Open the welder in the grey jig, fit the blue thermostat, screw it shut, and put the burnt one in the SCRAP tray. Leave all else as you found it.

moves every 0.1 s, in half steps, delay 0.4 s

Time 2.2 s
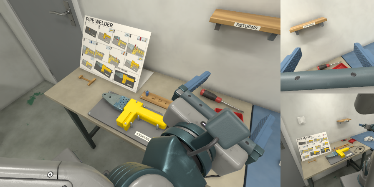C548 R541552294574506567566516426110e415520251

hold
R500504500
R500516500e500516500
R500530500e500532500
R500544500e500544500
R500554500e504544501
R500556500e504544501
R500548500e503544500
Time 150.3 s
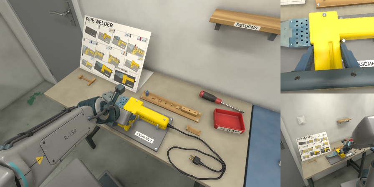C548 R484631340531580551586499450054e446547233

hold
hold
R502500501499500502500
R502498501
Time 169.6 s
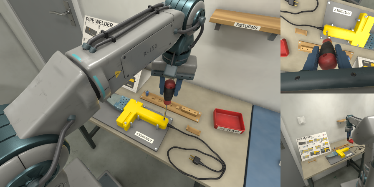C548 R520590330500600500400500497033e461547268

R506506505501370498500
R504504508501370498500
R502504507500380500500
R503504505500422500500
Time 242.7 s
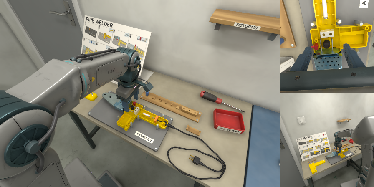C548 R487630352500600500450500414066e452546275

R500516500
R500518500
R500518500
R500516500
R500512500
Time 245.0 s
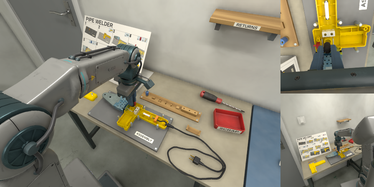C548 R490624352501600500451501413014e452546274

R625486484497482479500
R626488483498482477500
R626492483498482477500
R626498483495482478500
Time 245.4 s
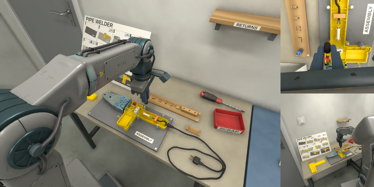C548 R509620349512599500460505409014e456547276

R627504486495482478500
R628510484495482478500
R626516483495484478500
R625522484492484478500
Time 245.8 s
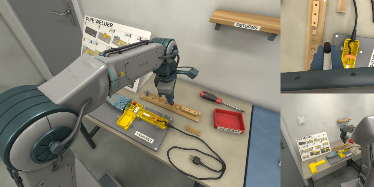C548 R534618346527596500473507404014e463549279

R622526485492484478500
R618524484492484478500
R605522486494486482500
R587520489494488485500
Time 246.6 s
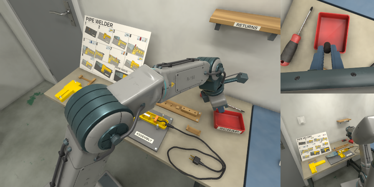C548 R580625339551586499495502400014e480557287

hold
R500500500
R500502500
R501516496
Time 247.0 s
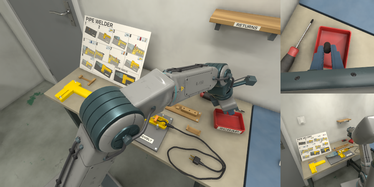C548 R588627338556583499499500400014e485560289

R501534490
R501544490
R499542494
R500534500
R500524500
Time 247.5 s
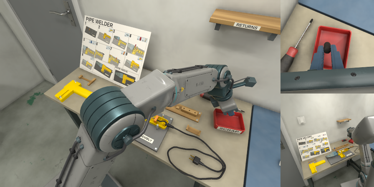C548 R588630337556583499499500400014e486561289

R500512500
hold
hold
R500500500500500500513
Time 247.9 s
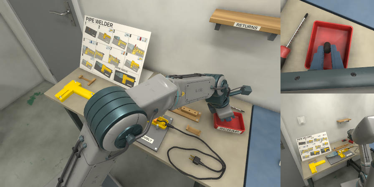C548 R588638337556583500499500400014e487562290

hold
hold
hold
hold
hold
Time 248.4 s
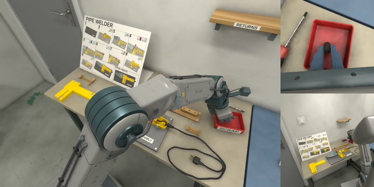C548 R588638337556583500499500400019e487562290

R496472499
R489446501
R474434507502502501500
R459446515502504507500
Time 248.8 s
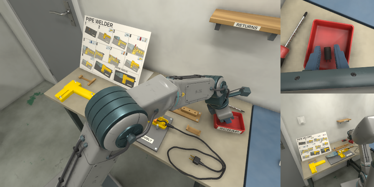C548 R588638337556583500499500400027e487562290

R437468528505510512500
R420488537507512516500
R399502549509516520500
R390502551509518523500
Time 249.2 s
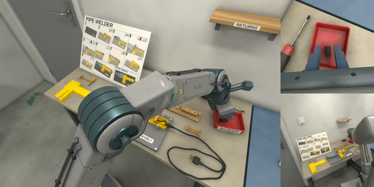C548 R586630337555583500498501400027e484559288

R383502556508520525500
R381502555507520526500
R380504556507520526500
R380504556505520525500
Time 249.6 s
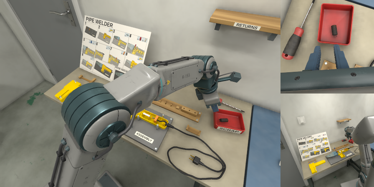C548 R567626346544590500488506401027e477556288

R380502556505520525500
R381502555505520525500
R385502553502520525500
R391504552501520524500
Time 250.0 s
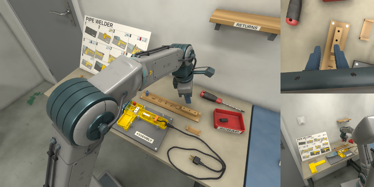C548 R543627357528596500473508404027e472555291

R405504546500518521500
R424504535502514517500
R450514523501508511500
R473524511501504506500
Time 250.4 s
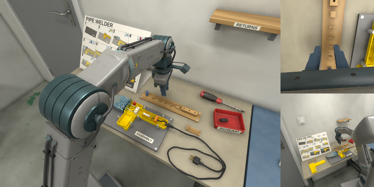C548 R522627367513599500460505408027e469555293

R491520505500502503500
hold
hold
R501500498
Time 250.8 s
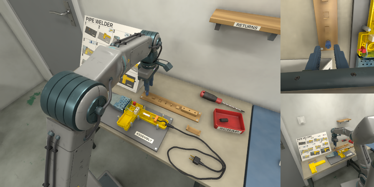C548 R506628375501600500451500413027e467557297

R501502498
R501514498
R500528500
R500536500
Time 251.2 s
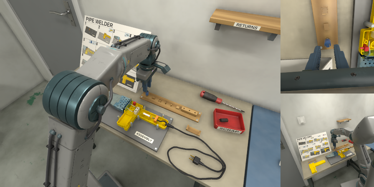C548 R504631376500600500450500413027e468557298

R500530500
R498516499
hold
R500500500
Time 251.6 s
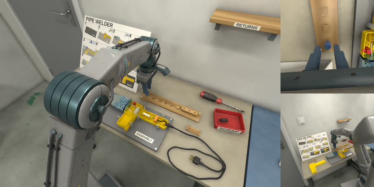C548 R505636376500600500450500413027e468558298

hold
R500500500500500500494
hold
hold
R500500500500500500494
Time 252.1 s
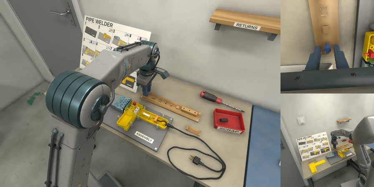C548 R504638376500600500450500413027e468558299

hold
R500500500500500500495
hold
R501500498500500500495
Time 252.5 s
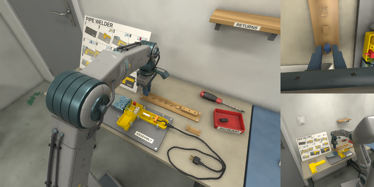C548 R504638376500600500450500413015e468558299

hold
hold
hold
R500478500e490496499
R500452500
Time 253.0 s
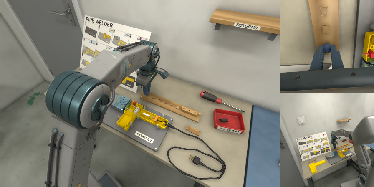C548 R505638375500600500450500413014e468558299

R495430496
R492426488
R477432471
R464444452
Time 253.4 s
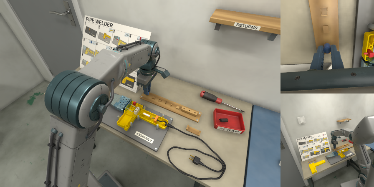C548 R504633376500600500450500413014e467557298

R453466435
R447486427
R445512428
R452532436
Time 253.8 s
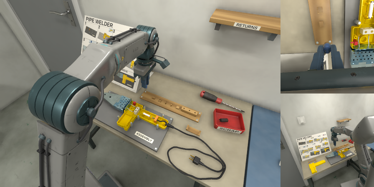C548 R501621372500600500450500413014e464554294

R464548452
R477554468
R490548484
R497536495
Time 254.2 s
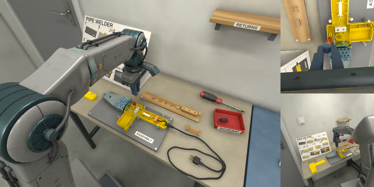C548 R491620357500600500450500413014e455548280

R500520500
hold
hold
hold
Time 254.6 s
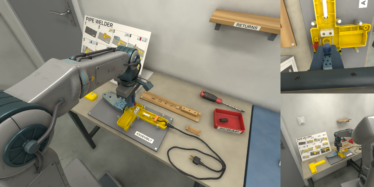C548 R487631352500600500450500413014e452546275

R502502501
R504506501
R503510500
R500512500
R500508500
hold
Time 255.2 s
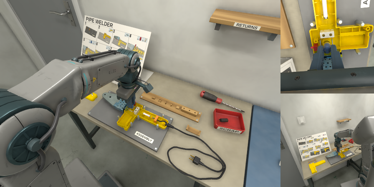C548 R487632352500600500450500413014e452546276

hold
R500498500
R500492500
hold
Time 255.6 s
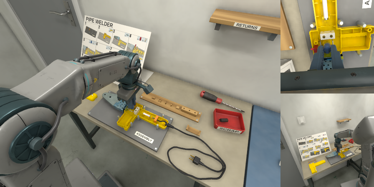C548 R487633352500600500450500413014e453547276

hold
hold
hold
R499502502
R499508502
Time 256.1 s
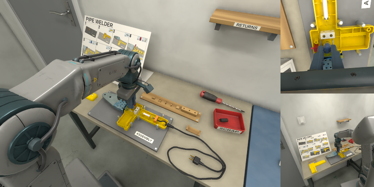C548 R487632352500600500450500413014e453547276

R500512500
hold
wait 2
R500506500
R500510500
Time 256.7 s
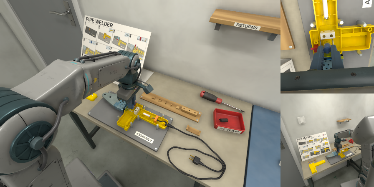C548 R487634352500600500450500413014e453547276

R500510500
R500506500
hold
hold
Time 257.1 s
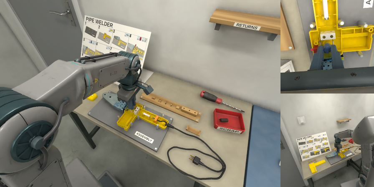C548 R487635352500600500450500413014e453547277

hold
R500500500500500500510
R500500500500500500504
hold
hold
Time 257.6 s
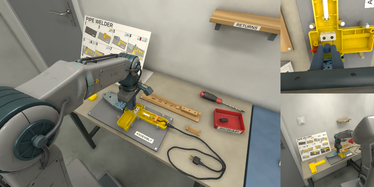C548 R487636352500600500450500413014e453547277

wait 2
R500476500
R497452500
R487438503503494497500
R474442507505486497500
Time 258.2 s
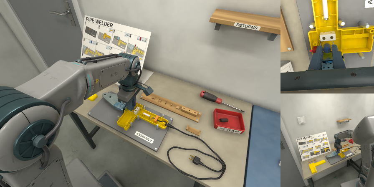C548 R487636352500600500450500413018e453547277

R451462511509476495500
R432484519512466492500
R410498524514456486500
R396500528517450483500
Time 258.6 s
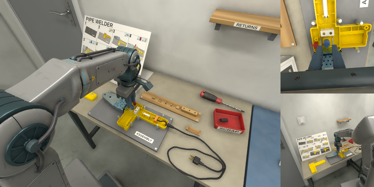C548 R486628352500600501451501413018e452546275

R386502530517446480500
R385502532515444479500
R385502532515444476500
R383502530513446475500
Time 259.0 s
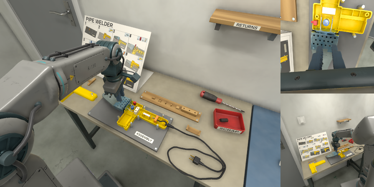C548 R470623357507599511477512403018e444545267

R383502530513446472500
R385502532512446471500
R385502532511448468500
R384502533510450466500
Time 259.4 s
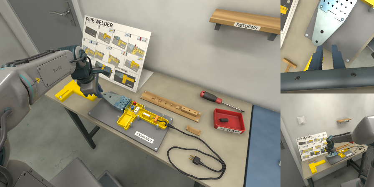C548 R447624363516595526518523404018e440544264

R386502530508452465500
R393502528507454467500
R406502526506460468500
R422502521505468473500
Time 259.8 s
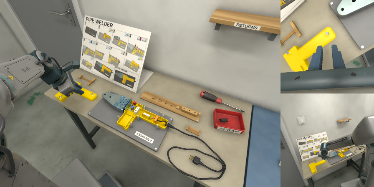C548 R423624370524588540557521420018e439545270

R445500516504478480500
R461500512502484486500
R479500506
hold
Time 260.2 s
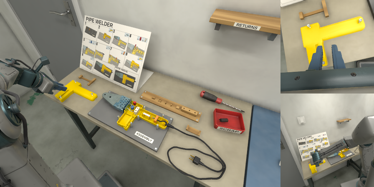C548 R402625375530580552581507442018e436548282

hold
hold
hold
hold
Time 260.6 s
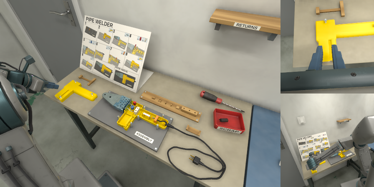C548 R395625377532577555587500450018e434549287

R502504501500500500540
R503510503500500500540
R505520507500500500536
R507528511
R508540515
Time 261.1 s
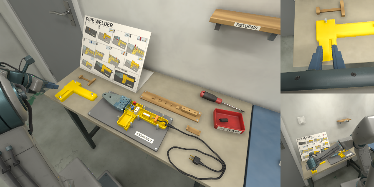C548 R395625377532577555587500450030e434549287

R510548519
R510550519
R510548516
R508538512
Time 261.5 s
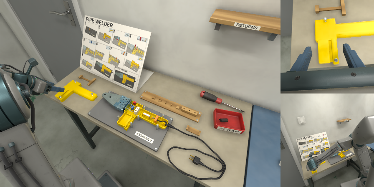C548 R396630380532577555587500450066e434550290

R505528509
R503514505
hold
hold
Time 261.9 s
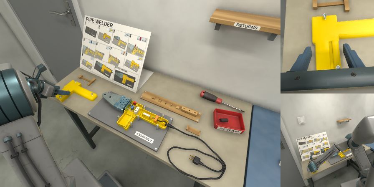C548 R398640383532577555586500450066e434553296

hold
R500500500500500500493
hold
R500500500500500500493
hold
